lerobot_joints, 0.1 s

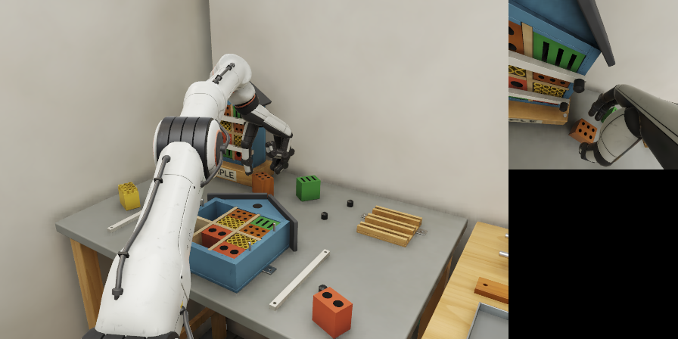R joints -40 57 33 -50 87 33, 723 463 906, -12 3 -99, 96 -25 -12, 64, tips 21 24 177, 33 109 178, 9 109 178, -14 57 93, -30 56 85. Torso joints 392. Base. Camera -73 -354 1384, 63 67 -39, 73 -69 -2
{"j1.pos": -39.8, "j2.pos": 56.6, "j3.pos": 33.4, "j4.pos": -50.4, "j5.pos": 86.8, "j6.pos": 33.2, "grip.pos": 47, "thumb_x.pos": 21.4, "thumb_y.pos": 23.7, "thumb_z.pos": 176.7, "index_x.pos": 33.4, "index_y.pos": 108.9, "index_z.pos": 177.7, "middle_x.pos": 9.3, "middle_y.pos": 109.5, "middle_z.pos": 178.1, "ring_x.pos": -14.3, "ring_y.pos": 57.5, "ring_z.pos": 93.4, "little_x.pos": -30.0, "little_y.pos": 55.6, "little_z.pos": 84.7, "t1.pos": 392.3, "forward.pos": 0.0, "left.pos": 0.0, "turn_left.pos": 0.0}

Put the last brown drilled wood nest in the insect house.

{"j1.pos": -39.9, "j2.pos": 56.3, "j3.pos": 34.1, "j4.pos": -50.3, "j5.pos": 86.4, "j6.pos": 33.6, "grip.pos": 47, "thumb_x.pos": 21.4, "thumb_y.pos": 24.7, "thumb_z.pos": 176.7, "index_x.pos": 33.4, "index_y.pos": 108.2, "index_z.pos": 177.7, "middle_x.pos": 9.3, "middle_y.pos": 108.5, "middle_z.pos": 178.1, "ring_x.pos": -14.4, "ring_y.pos": 57.5, "ring_z.pos": 93.2, "little_x.pos": -29.5, "little_y.pos": 55.7, "little_z.pos": 84.9, "t1.pos": 392.3, "forward.pos": -0.2, "left.pos": -0.1, "turn_left.pos": 0.0}
